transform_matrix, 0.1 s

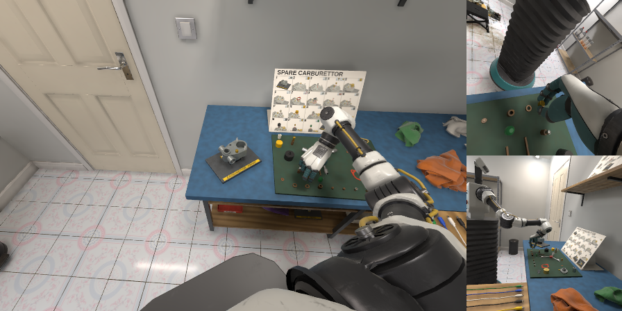R 318 -488 75, -1 5 -100, -32 94 5, 7, tips 15 35 124, 24 58 126, 7 56 125, -10 40 62, -22 40 56. Base. Head -26 49. Camera 67 -40 694, 58 -28 -76, -43 -90 0
matrix: -0.946 -0.324 -0.014 0.318 -0.324 0.945 0.048 -0.488 -0.002 0.050 -0.999 0.075; gripper: 0.007; thumb: 0.015 0.035 0.124; index: 0.024 0.058 0.126; middle: 0.007 0.056 0.125; ring: -0.010 0.040 0.062; little: -0.022 0.040 0.056
base: 0.000 0.000 0.000
head: -0.448 0.851

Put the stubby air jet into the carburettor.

matrix: -0.973 -0.232 -0.010 0.348 -0.232 0.971 0.050 -0.466 -0.002 0.051 -0.999 0.123; gripper: 0.000; thumb: 0.015 0.041 0.123; index: 0.023 0.054 0.125; middle: 0.007 0.054 0.125; ring: -0.010 0.040 0.061; little: -0.021 0.039 0.056
head: -0.446 0.851
